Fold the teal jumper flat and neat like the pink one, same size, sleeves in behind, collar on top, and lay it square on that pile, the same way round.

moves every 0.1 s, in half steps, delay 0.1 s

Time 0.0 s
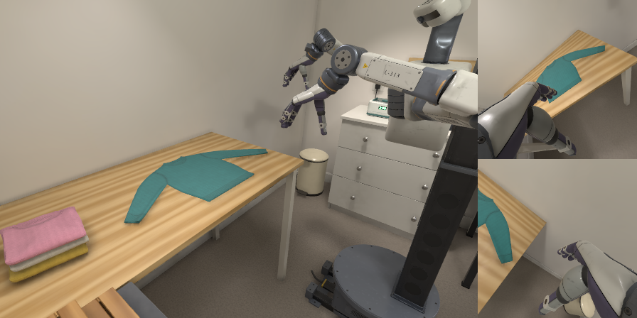C525 R569550572500600500423500564096t515488623i521606624m504606625r487607622l472604602e650528606 L552560446500600500577500436096t515512623i521394624m504394625r487393622l472396602e622527368

hold
B505500500
B518500500
B534500500
B544500500
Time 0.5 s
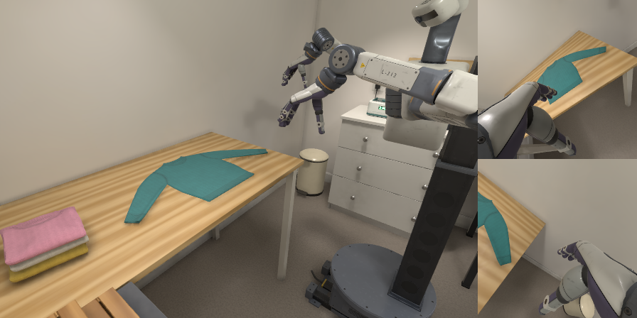C525 R564549576499600500423499564096t515488623i521606624m504606625r487607622l472604602e644528611 L548559449499600501577501436096t515512623i521394624m504394625r487393622l472396602e617527373

B546500500
B537500500
B521500500
B506500503
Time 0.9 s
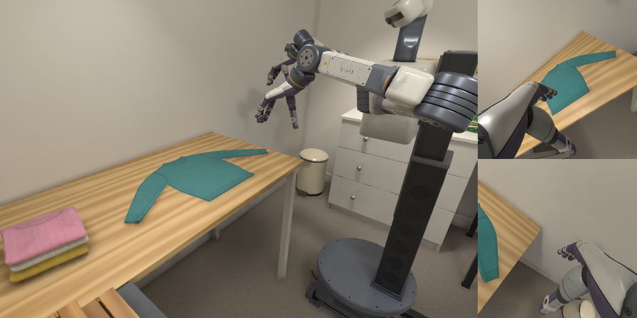C525 R550551588501600499424501564096t515488623i521606624m504606625r487607622l472604602e632528621 L533560462501600500576499436096t515512623i521394624m504394625r487393622l472396602e604527383

B498500512
B497500525
B499500538
B500500549
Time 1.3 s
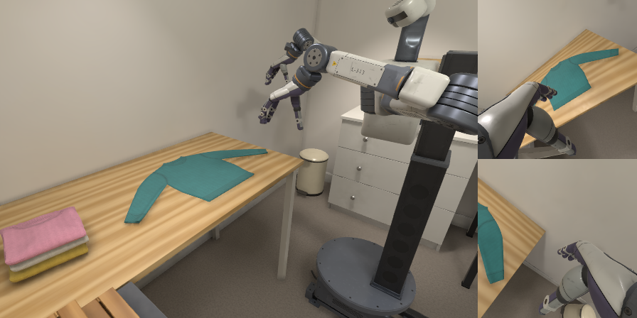C525 R546550579500600500419500559096t515488623i521606624m504606625r487607622l472604602e624528618 L538559452500600500581500441096t515512623i521394624m504394625r487393622l472396602e613527379

B501500559
B501500566
B500500572
B500500574
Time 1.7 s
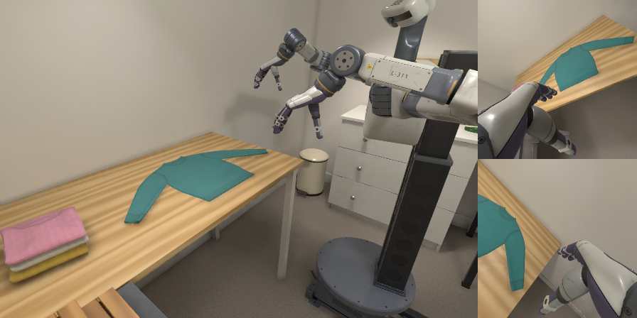C525 R532550555500600500409500542096t515488623i521606624m504606625r487607622l472604602e601528609 L549560429500600500591500458096t515512623i521394624m504394625r487393622l472396602e637527372

B500500574
B500500572
B500500567
B500500560
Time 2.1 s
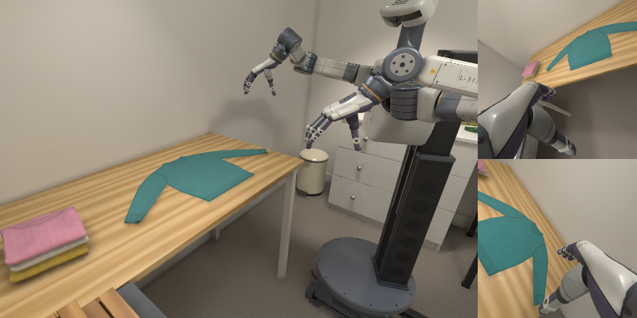C525 R522550526500600500402500521096t515488623i521606624m504606625r487607622l472604602e578528594 L567560406500600500598500479096t515512623i521394624m504394625r487393622l472396602e666527371

B500500550
B500500540
B500500528
B500500514
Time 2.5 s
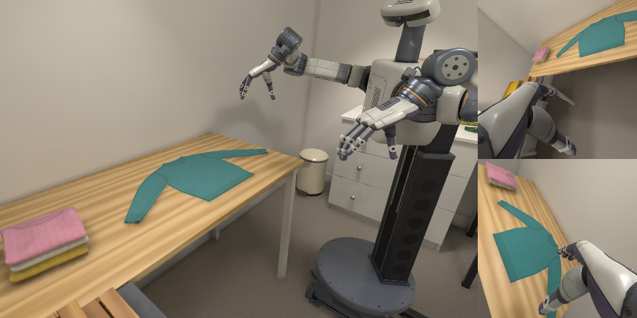C525 R520550508500600500400500508096t515488623i521606624m504606625r487607622l472604602e567528583 L579560395500600500600500492096t515512623i521394624m504394625r487393622l472396602e682527373

hold
hold
hold
B500500491
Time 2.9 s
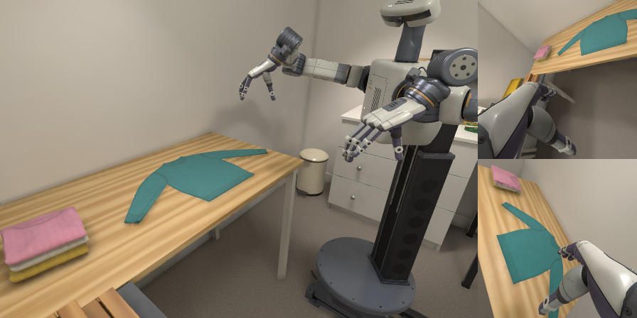C525 R520550508500600500400500508096t515488623i521606624m504606625r487607622l472604602e566528582 L580560395500600500600500492096t515512623i521394624m504394625r487393622l472396602e682527373

B500500475
B500500457
B500500444
B500500438
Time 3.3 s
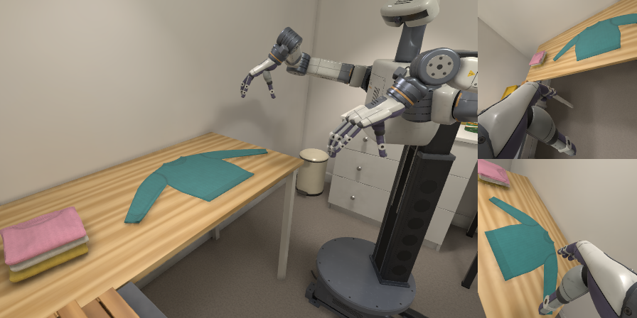C525 R522550524500600500402500520096t515488623i521606624m504606625r487607622l472604602e577528593 L568560405500600500598500481096t515512623i521394624m504394625r487393622l472396602e668527371

B500500439
B500500446
B500500459
B500500477
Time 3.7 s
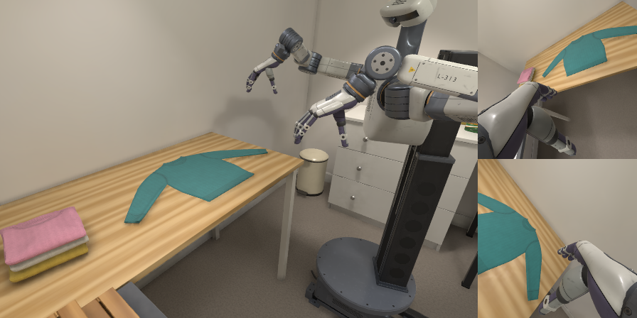C525 R528550546500600500406500535096t515488623i521606624m504606625r487607622l472604602e593528605 L554560421500600500594500465096t515512623i521394624m504394625r487393622l472396602e647527371

hold
hold
hold
hold
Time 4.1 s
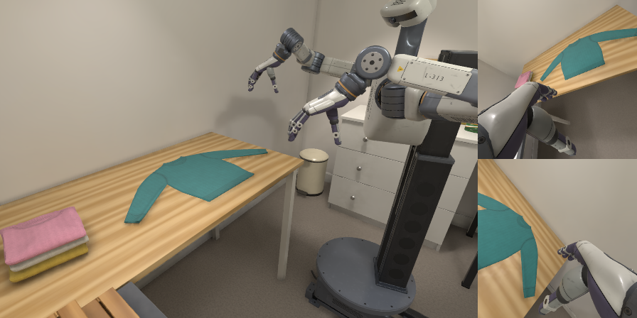C525 R528550547500600500407500536096t515488623i521606624m504606625r487607622l472604602e594528605 L553560422500600500593500464096t515512623i521394624m504394625r487393622l472396602e645527371

hold
R496510493t500504501i500496501m500495500r500495500l500497502 L482504509t500496501i500504501m500505500r500505500l500503502
R491518482500498500500t500512501i500488501m500488500r500488500l500491505 L464510519500502500500t500489501i500512501m500512500r500512500l500509505
R483530475t500510501i500486501m500488500r500488500 L446518526500504500500t500488501i500514501m500512500r500512500
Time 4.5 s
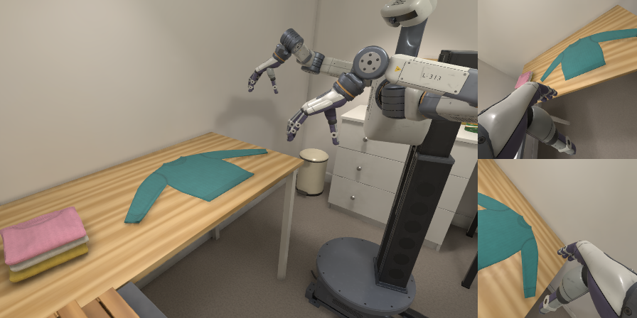C525 R528552546500600500407500536092t515493624i521600626m504601625r488601622l472601604e593529604 L550560424500600500593500463093t515507624i521400626m504399625r488399622l472399604e640526370

R480538470500498500500t500512500i500489500m500488500r500488500l501491504 L432524531500506500500t500487500i500511500m500512500r500512500l501509504
R480544466500498500500t500512500i500489500m500488500r500488500l501490503 L423530536500506500500t500488500i500511500m500512500r500512500l501510503
R479550461500496500500t500512500i500489500m500488500r500488500l500490502 L419532541500506500500t500488500i500511500m500512500r500512500l501510502
R480554458t500512500i500489500m500488500r500488500l500487501 L419536541500506500500t500487500i500511500m500512500r500512500l500513501
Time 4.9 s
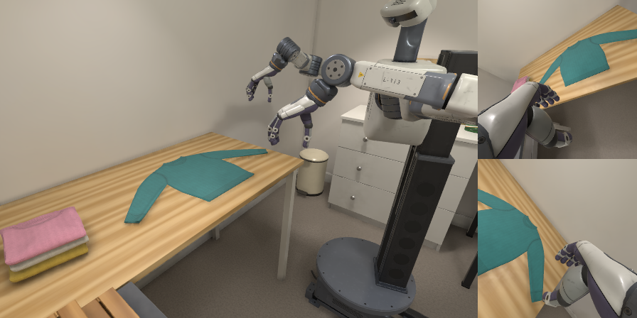C525 R523561538500600500406500534061t515508624i521584626m504585625r488585622l473587609e590533599 L534566432501600500591499459061t515491624i521416626m504415625r488415622l473413609e619526368

R480556458500496500500t500511500i500491500m500490500r500494500l500490500 L420542539499506503500t500499500i500499500m500501500r500506500l500506500
R480556458i500497500m500498500r500495500l500495500 L423544536499504503500t500491499i500504499m500502499r500505500l500505500
R480556458498496501500t500501500i500497500m500497500r500496500l500498500 L426544537501506502500t500498500i500505500m500505500r500504500l500503500
R481558460t500502500i500496500l500499500 L428546536500506500500t500496500i500505500m500505500l500503500
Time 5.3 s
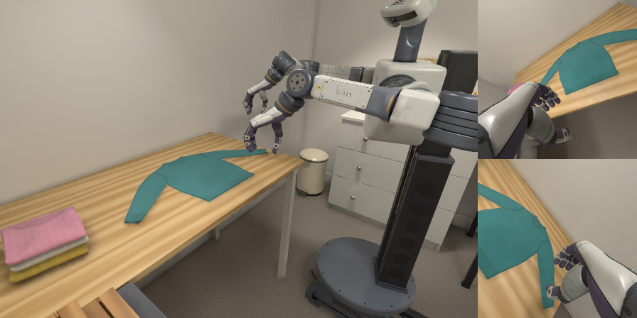C525 R519574529501600500405501532044t515518624i521576626m504577625r488577622l472578609e586538592 L517576440500600500589500455046t515482624i521422625m504421625r488423622l473421609e598534371

R481560460501498502500t501514497i500490498m500494499 L429548535498506501500t500498500i500503500m500504500
R482562459500498500500t500506499i500496499m500498499e485538459 L430550532499506503500t501489498i500505499
R481562457t500498500i500503500m500501500 L433552530501506502500t499500500i500501500m499500500
R482564459m500502501 L438558529500504500500t500492499i500505500m500503500
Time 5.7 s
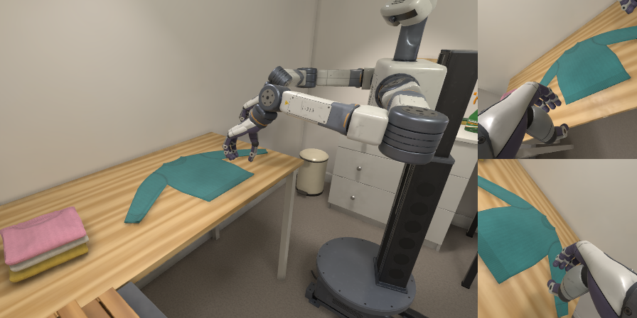C525 R515587520501600500405501530033t515524623i521571625m504574625r488575622l472577609e583545584 L502587447500600500587500451036t515476623i521427625m504425625r488425622l473423609e582542377

R484568458501502502500e487520456 L438562529500504500500t500504501i500499500m500501500
R484568458 L437564528499506503500
R483568456500504500500 L439570528499506503500t500505501i500497500e453536538
R484570458 L443572526501506502500e455532541
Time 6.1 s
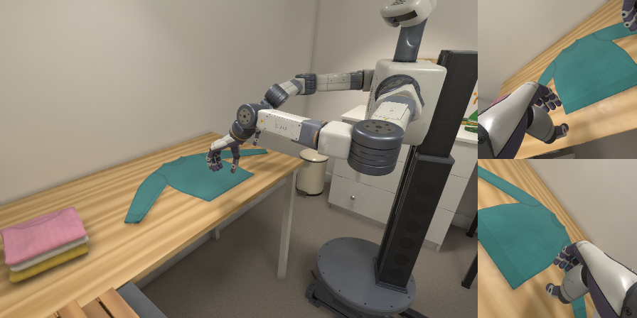C525 R511602511501600500405500532040t515520624i521574625m504575626r488575622l472577609e580551573 L488601453500600500585499448039t515480624i521426625m504426625r488425622l473423609e571552386

R487574458498502501500 L444572525501506502500
R486568461499502503500 L452572522500504500500
R488562464501502502500 L457566519498504501500
R491550472500502500500 L468554514
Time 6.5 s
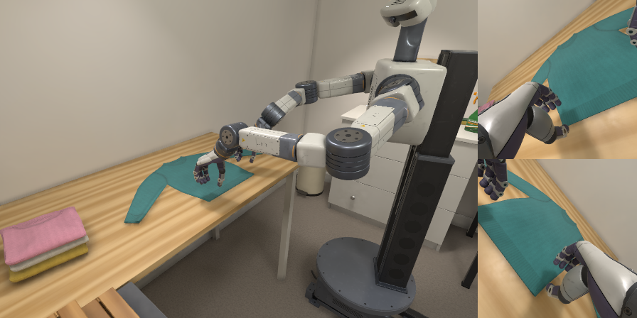C525 R508617502500600500406500533040t515520624i521574625m504575626r488575622l472577609e580558562 L478616458501600500583499444040t515481625i521426625m504426625r488425622l473423609e563560395

R494538480 L478540510501502502500
R496518491 L487522506
R499506496
hold
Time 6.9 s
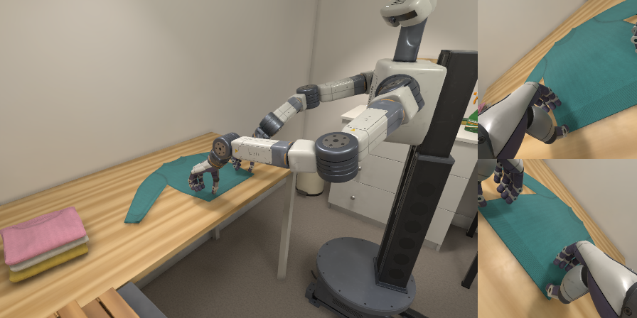C525 R507622499500600500406500534040t515520624i521574625m504575626r488575622l472577609e581561557 L474622460500600500583500444040t515481625i521426625m504426625r488425622l473423609e560563399

hold
R501500502
R499510503500502500500 L498510501
R497518502 L497518502
R498520501 L498522501
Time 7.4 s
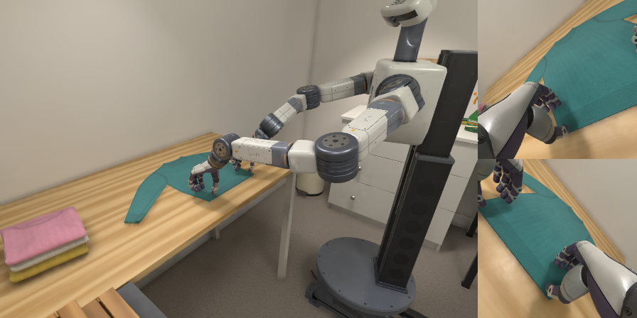C525 R507624500500600500406500535040t515520624i521574625m504575626r488575622l472577609e581562557 L474624460500600500583500444040t515481625i521426625m504426625r488425622l473423609e560564399

R498518501 L499518498
R500514500 L500512500
R502510499 L500508500
R500508500 L500508500
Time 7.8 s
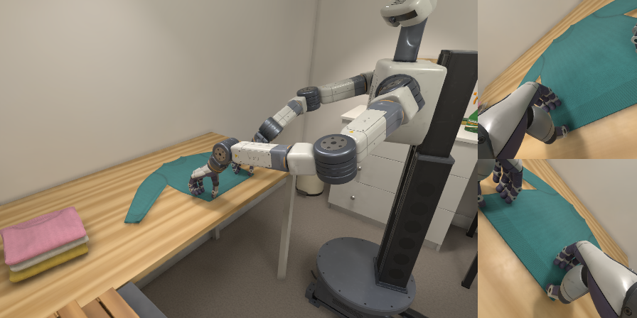C525 R507627500500600500406500535040t515520624i521575625m504575625r488575622l472577609e581563556 L474626460500600500583500444040t515481625i521426625m504426625r488425622l473423609e560565400

R500508500 L500510500
Rt500499501m500499500
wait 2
Ri500499500
Rt500498500
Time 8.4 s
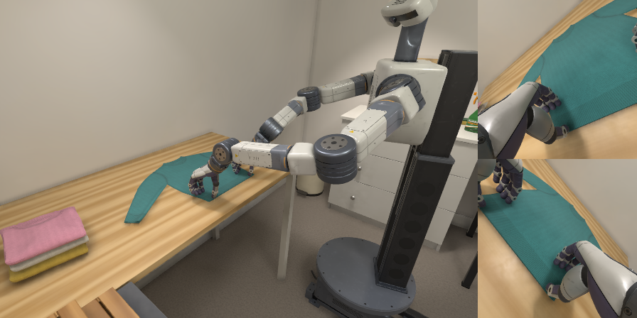C525 R507627500500600500406500535039t515520624i521574625m504574625r488575622l472577609e581563556 L474627460500600500583500444040t515481625i521426625m504426625r488425622l473423609e560565400

hold
Rt499497500
Li500500501
Rt500504500i500495500m500495500r500495500l500495500 Lt500494500i500504501m500504501r500505500l500504500
Li500505500m500504500
Rt500505500i500495500m500495500r500495500l500495500 Li500507500m500505500r500505500l500504500
Rt500505500i500495500m500495500r500495500l500495500 Lt500495500i500507500m500506500r500505500l500505500
R498510501t500505500i500495500m500495500r500495500l500495500 Lt501495500i500506500r500505500
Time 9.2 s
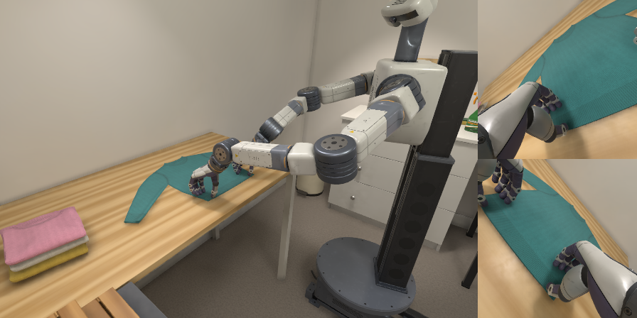C525 R507627500500600500406500535032t515523625i521569625m504570625r488569622l472572609e581563556 L474626460500600500583500444031t514477625i521431626m504431625r488430622l473427609e560565400

Rt500505500i500495500m500495500r500495500l500495500 Lt501494500i500507500m500505500r500505500l500505500
R498508501t500506500i500495500m500495500r500495500l500495500 Lt500494500i500507500m500505500r500505500l500505500
Rt500506500i500495500m500495500r500495500l500495500 Lt500494500i500508500m500505500r500505500l500505500
Rt500506500i500495500m500495500r500495500l500495500 Lt500494500i500508499m500505500r500505500l500505500
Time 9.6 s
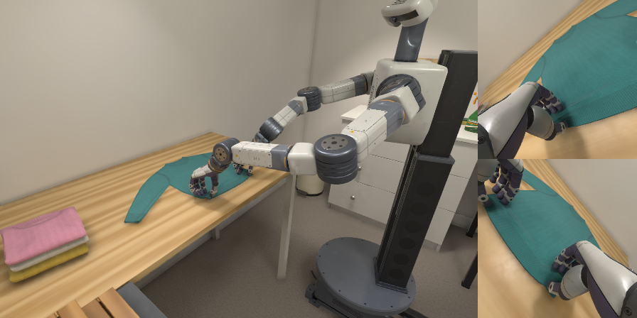C525 R507627500500600500406500535021t515527625i521563625m504564625r488563622l472565609e581563556 L474626460500600500583501444019t515472625i521439626m504437625r488437622l472434609e560565400

Rt500506500i500495500m500495500r500494500l500495500 Lt500493500i500509499m500505500r500505500l500505500
Rt500507500i500494500m500495500r500494500l500494500 Lt500493499i500508499m500505500r500505500l500505500
Rt500507500i500494500m500495500r500494500l500494500 Lt500493499i500507499m500505500r500505500l500506500
Rt500507500i500494500m500495500r500494500l501494500 Lt500493500i500506499m500505500r500505500l500506500
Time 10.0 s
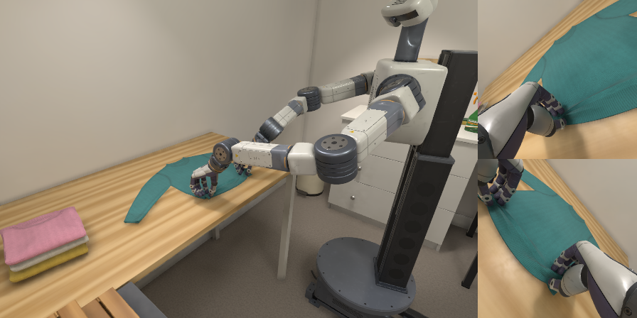C525 R507627500500600500406500535010t515533625i521557626m504558626r488556622l472558609e581563556 L474626460500600500583501444006t515466625i521447626m504443626r488443622l472440609e560565400

Rt500508499i500494499m500494499r500494500l501494500 Lt500498500i500505499m500506500r500506500l500506500
Rt500508499i500493499m500494500r500494499l500494500 Lm500506500r500506500l500506500
Rt500506499i500493498m500494499 Li500504499m500506500r500506500l501506500
R498508501t500504498m500494499 Lt501487496i499505498m500502498
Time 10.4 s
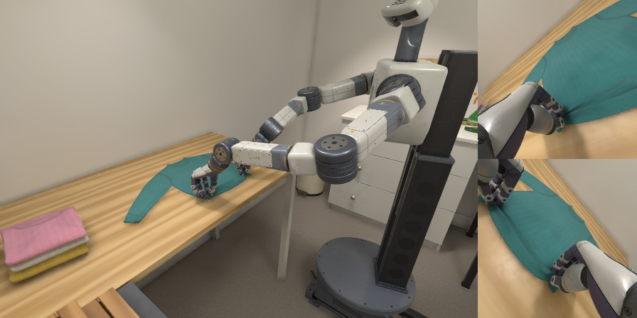C525 R507626500500600500406500535002t515536626i521553626m504553626r487549622l472551610e581563556 L474626460500600500583501444001t515466626i522450626m504450626r487450622l472448610e560565400

Rt501512496i499494498m500497498 Lt503473490i498512495m501504496
Rt502526490i498488495m501494496r500499500 Lt505461483i497518492m501507495
Rt504537483i498481492m501491495 L499510498t505459480i498520490m501508495
Rt505541480i498479490m501489494
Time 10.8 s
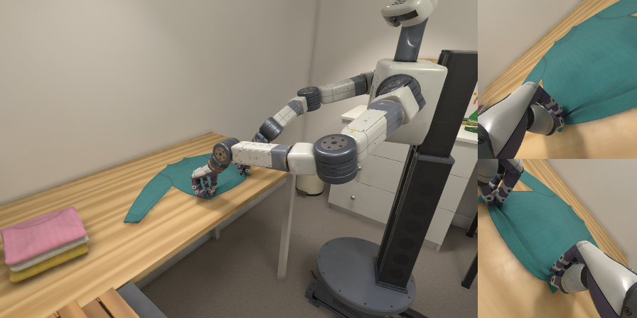C525 R507627500500600500406500535001t515536625i521552626m504552626r487547621l472549609e581563556 L474626460500600500583500444000t514464625i521451625m504450625r488453622l473451609e560565400

Li497520490
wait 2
R498510501 L499510498
hold
R498508501
hold
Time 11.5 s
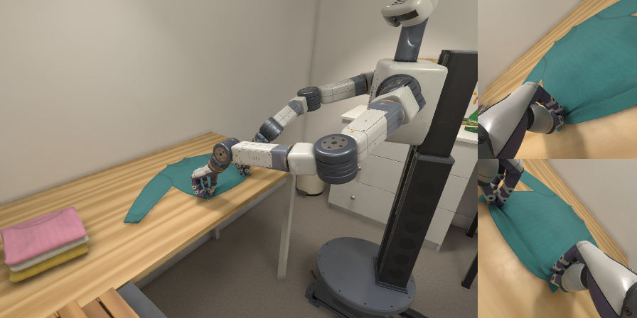C525 R507627500500600500406500535000t515538625i521552626m504553626r487547622l472549609e581563556 L474626460500600500583501444000t514462625i522449626m505449625r488453622l473451609e560565400

hold
L499512498
hold
L499510498
hold
R497510502
hold
R498508501
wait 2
R503500501 L503502498
R509492499 L509494496
R517490496 L518492495
R524490496 L524490493
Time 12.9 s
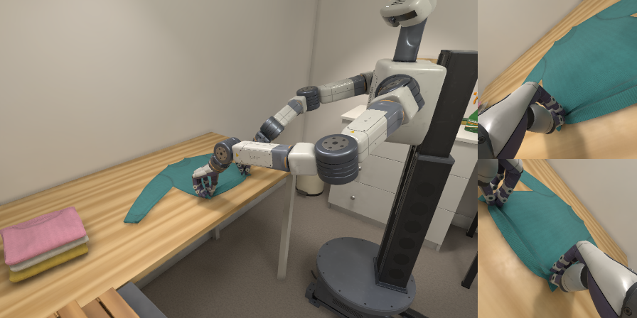C525 R509625499500600500406500535000t515538625i521552626m504553626r487547622l472549609e581562558 L476626459500600500583500444000t514462625i522449626m505449625r488453622l473451609e562564398

R532492493 L531492492
R535496491 L533496492
R535500491e506520513 L536500493
R538500492e509530513 L538500492
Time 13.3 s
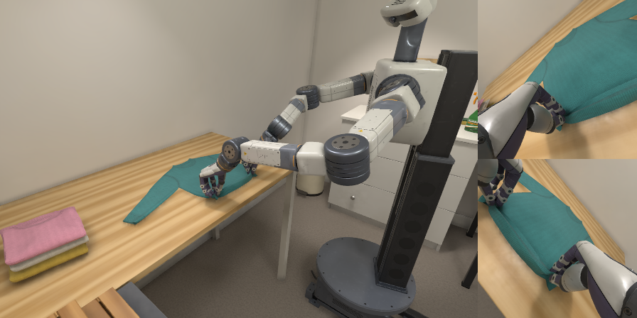C525 R516624498500600500406500535000t515538625i521552626m504553626r487547622l472549609e581563561 L483625458500600500583500444000t514462625i522449626m505449625r488453622l473451609e566562393

R542500491e507520514 L541498490
R544500490e505512511 L544498490
R547502491 L547500491
R548500490 L548500490
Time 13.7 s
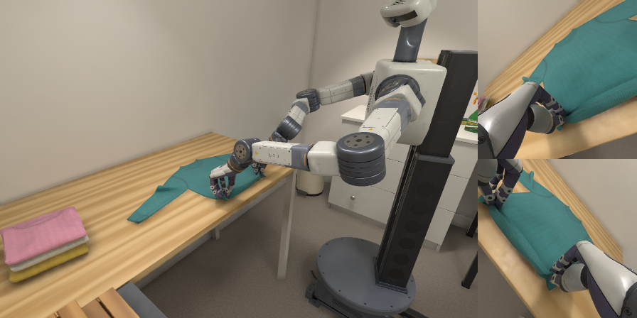C525 R526624496500600500406500535000t515538625i521552626m504553626r487547622l472549609e583567564 L493624456500600500583500444000t514462625i522449626m505449625r488453622l473451609e571558387

R551500490 L550500489
R551500490 L551500490
R551500490 L551500490
R547500491 L547500491
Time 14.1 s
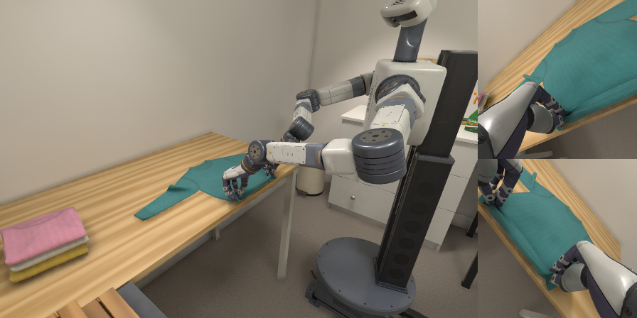C525 R537624494500600500406500535000t515538625i521552626m504553626r487547622l472549609e583568565 L504624454500600500583500444000t514462625i522449626m505449625r488453622l473451609e577553381

R538502492 L539500491
R529502493 L529500493
R517500496 L515500497
hold
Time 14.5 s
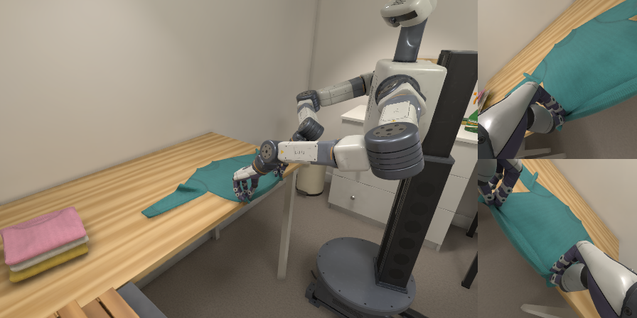C525 R543624492500600500406500535000t515538625i521552626m504553626r487547622l472549609e584569566 L510624452500600500583500444000t514462625i522449626m505449625r488453622l473451609e581550379

hold
L500502500
R500500500
hold
hold
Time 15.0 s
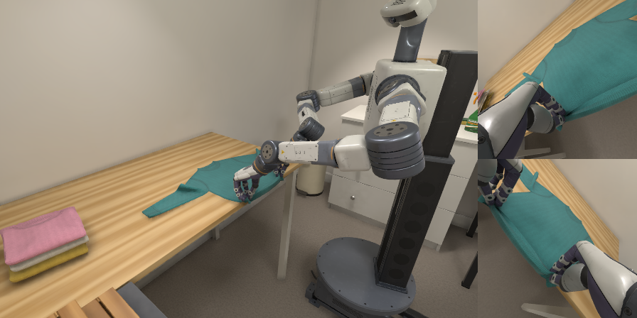C525 R543624492500600500406500535000t515538625i521552626m504553626r487547622l472549609e584569565 L510624452500600500583500444000t514462625i522449626m505449625r488453622l473451609e581550379

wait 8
Rt504531485i499485493m500493496r500504501l499503500 Lt504471486i498515493m499505497r500496500l499496500
Rt501509495i500503499m500505498r499514501l499513501 Lt502492496i499498499m499493500r500490500l498489501
Rt500489499i499515499m500510498r500519501l499520501 Lt502512500i501484500m500485501r499481501l498480501
Rt500484499i499516500m501515499r500518500l500516500 Lt503517500i503483500m501488499r500479501l500484500
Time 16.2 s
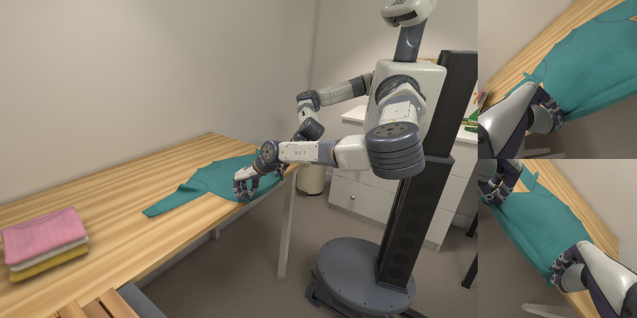C525 R543624492500600500406500535004t515539623i522557626m504558624r487559623l471561610e584569565 L510624452500600500583500444003t514461623i520444626m504442625r487443622l471440610e581550379

Rt500481501i499516499m500514501r501510499l501507499 Lt501519501i502483499m500486500r500487499l501492499
Rt500491500i499507500m500508501r500505499l502506499 Lt500508500i501493499m500493500r501494499l502494499
Rt500498501i499502500 Lr500498499
Rt500501500 Lt500499500
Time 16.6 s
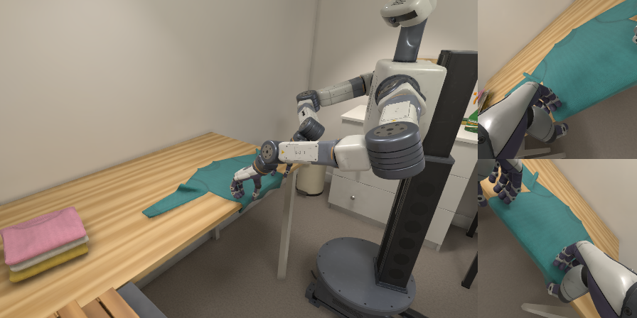C525 R543624492500600500406500535034t515522624i521571625m504571625r487570622l472572609e584569565 L510624452500600500583500444033t515478624i521429625m504430625r488430622l473428609e581550379

Rr500501500 L500498500
R500498500
L500496500
R500496500 L500496500
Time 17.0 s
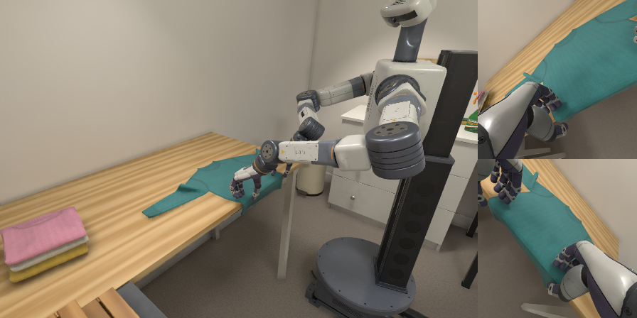C525 R543624492500600500406500535033t515523624i521571626m504571625r487571622l473573609e583569566 L510624452500600500583500444033t515477624i521429625m504430625r487429621l473427609e581550378

R498484501e501500504 L498484501
R497470502 L497472502
R496458505 L494458506
R491450508 L491450508
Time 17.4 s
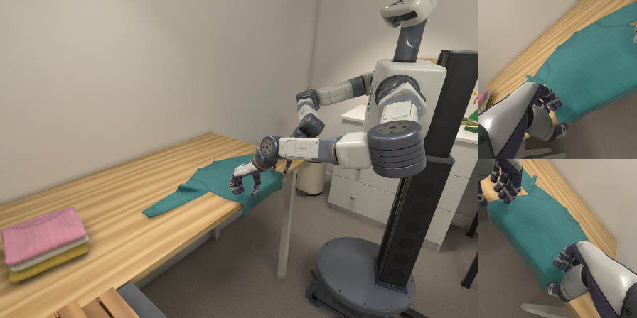C525 R543618493500600500406500535033t515523624i521571626m504571625r487571622l473573609e583567566 L509618453500600500583500444033t515477624i521429625m504430625r487429621l473427609e581548378

R484462513 L483460514500502500500
R477482520500502500500 L474482519
R466496532 L463496527500502500500
R457500540500502500500 L453500534500504500500
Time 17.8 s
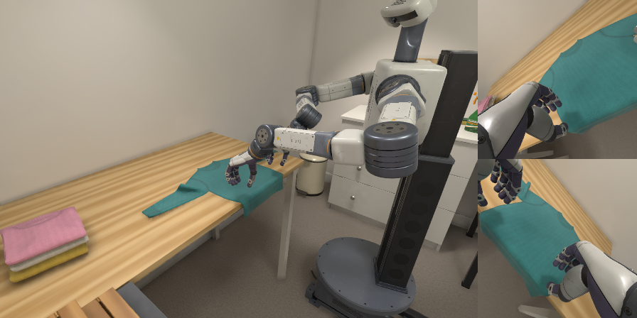C525 R538613497500600500406500535033t515523624i521571626m504571625r487571622l473573609e582563570 L504613457500600500582500443033t515477624i521429625m504430625r487429621l473427609e577551381

R450498548500504500500e504496528 L441500541
R444498554e505498530 L434500546500504500500
R440500559500502500500 L429500549e442528558
R437500564501504502500 L426500551498502501500e440526566
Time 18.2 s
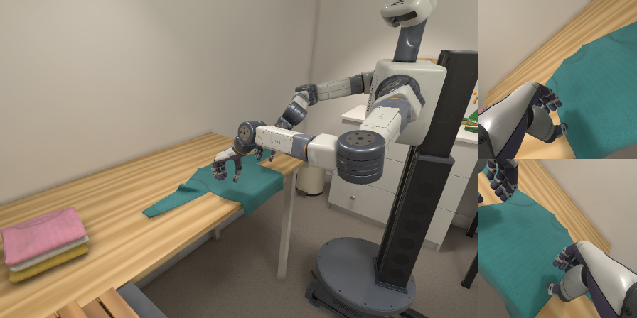C525 R526613509501600500407501537033t515523624i521571626m504571625r487571622l473573609e583562576 L490613466500600500580500440033t515477624i521429625m504430625r487429621l473427609e566559392

R435500562 L426500551498504501500
R439500560500502500500 L431502551
R441500556500504500500 L434500549500502500500
R445500551 L441502544501502502500
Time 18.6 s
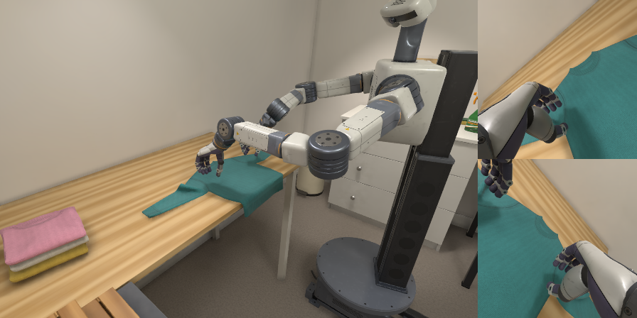C525 R512613522501600500408500540033t515523624i521571626m504571625r487571622l473573609e584559580 L475613477501600500579499438033t515477624i521429625m504430625r487429621l473427609e554564407

R447510547499504503500 L447510540499504503500
R452522544 L451522535
R456534539500502500500 L457534533500502500500
R460540534500502500500 L462538530500502500500
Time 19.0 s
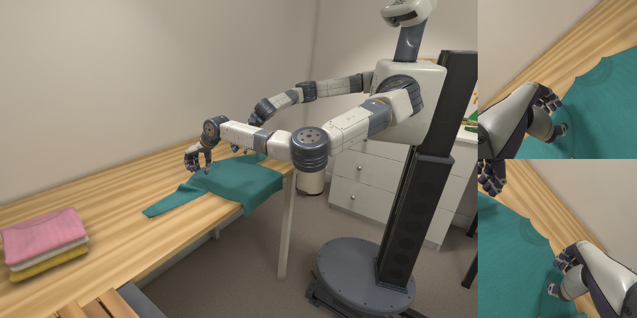C525 R502617531500600500409500542033t515523624i521571626m504571625r487571622l473573609e584560580 L464617485501600500577499437033t515477624i521429625m504430625r487429621l473427609e548567421

R469536525 L469534523501502502500
R477528520501502502500 L478528517501502502500
R489514512 L488516508
R495504503 L497506502
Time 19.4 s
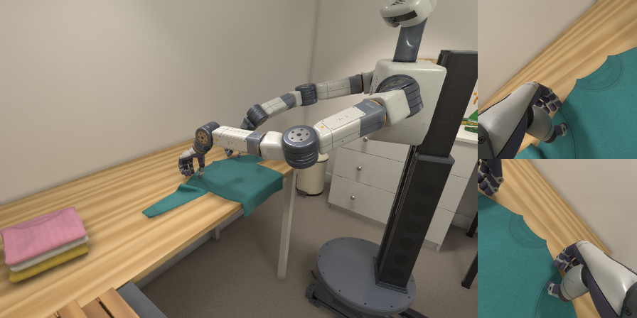C525 R496623536500600500410500543033t515523624i521571626m504571625r487571622l473573609e583562577 L459623489500600500576500435033t515477624i521429625m504430625r487429621l473427609e546569429

hold
R502500499
hold
hold
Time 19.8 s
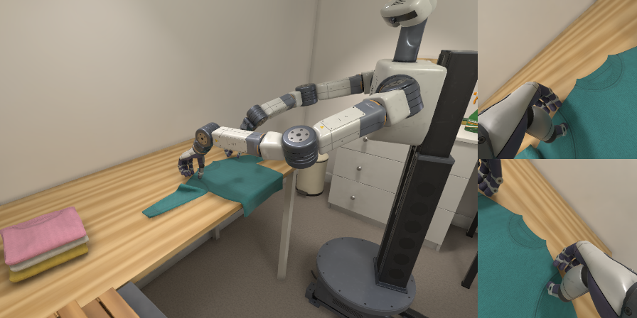C525 R496623536500600501410500543033t515523624i521571626m504571625r487571622l473573609e584562577 L459623489500600500576500436033t515477624i521429625m504430625r487429621l473427609e546569429

R500506500 L502506499
R502514499 L503512498
R502520496 L502518499
R501520497 L500518500
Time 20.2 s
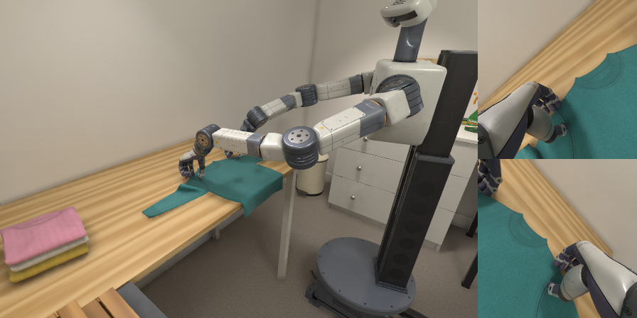C525 R497625535500600501410500543033t515523624i521571626m504571625r487571622l473573609e584563577 L459626489500600500576500436033t515477624i521429625m504430625r487429621l473427609e546570429

R500516500 L500514500
R500510500 L500508500
R500510500 L500510500
hold
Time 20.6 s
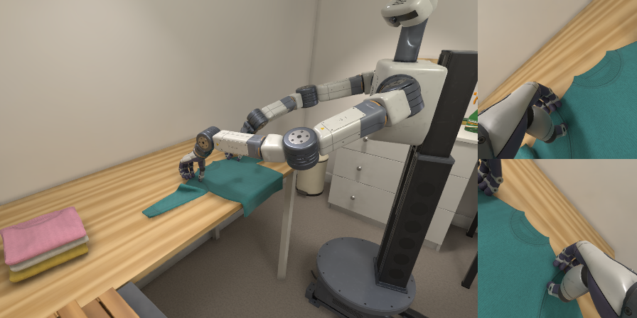C525 R497627535499600500410499543032t515523624i521570625m504571625r487571622l473573609e584564576 L459627489500600500577500436032t515477624i521429625m504430625r487429621l473427609e546571430

hold
Ri501499500
Rt500500501 Li499501501
Rm500499501
hold
Rm500499500
L499512498
Rt500504500i500496500m500495500r500496500l500497500 Lt501497500i500505500m500503500r500503500l500503500
Rt500506500i499495500m500495500r500495500l500496500 Lt501495500i500506500m500504500r500505500l500504500
Rt500506500i499495500m500495500r500495500l500496500 Li500507499m500504500l500505500
